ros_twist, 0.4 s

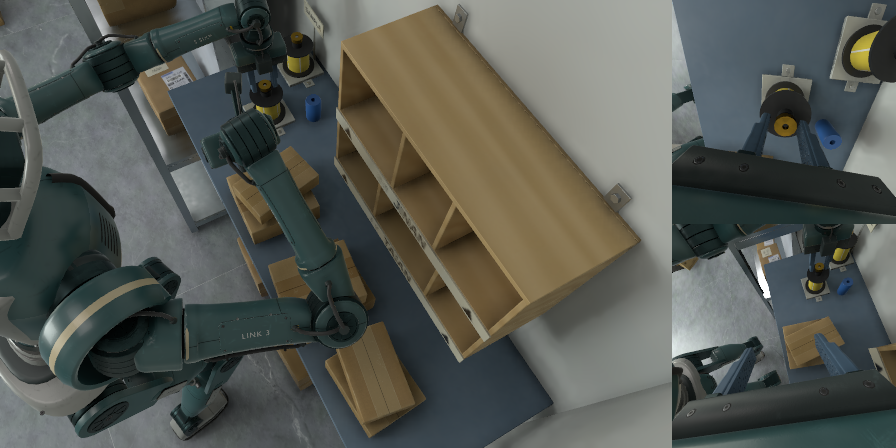R 381 -92 313, 20 54 -82, 94 -34 0, 82. L 612 114 117, 0 -1 -100, 90 -43 0, 38. Base. Camera 116 -558 1053, 34 29 -90, 69 -72 2

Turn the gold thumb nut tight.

right_twist: {linear: {x: 0.000, y: 0.000, z: 0.000}, angular: {x: 0.00, y: 0.00, z: 0.00}}
right_gripper: {position: 0.082}
left_twist: {linear: {x: 0.000, y: 0.002, z: -0.002}, angular: {x: 0.00, y: 0.02, z: 1.09}}
left_gripper: {position: 0.000}
cmd_vel: {linear: {x: 0.000, y: 0.000}, angular: {z: 0.000}}
